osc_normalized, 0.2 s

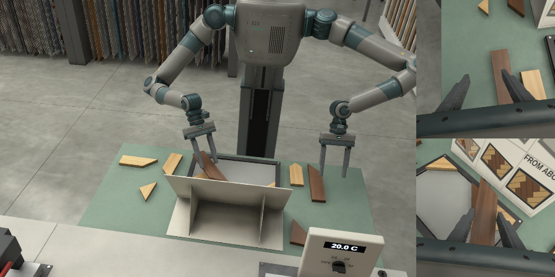R 596 -185 929, 49 37 -79, 60 -80 1, 54. L 566 318 923, 47 2 -88, 4 -100 0, 76. Base. Camera 1749 7 1953, -78 -13 -61, -17 99 0

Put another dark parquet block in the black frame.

[0.018, 0.243, -0.041, -0.008, 0.002, 0.098, 0.25, 0.000, 0.000, 0.000, 0.000, 0.000, 0.000, -0.19, 0.000, 0.000, 0.000]
